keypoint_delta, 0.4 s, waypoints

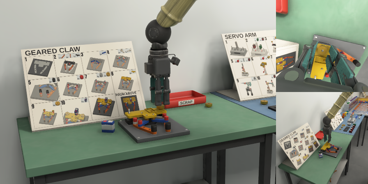R 64 344 1283, 0 100 0, 27 0 -96, 34. Base. Camera 1188, -1 24 97, 100 4 0

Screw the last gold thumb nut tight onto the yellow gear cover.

R539476528477499498522500505 B500500500
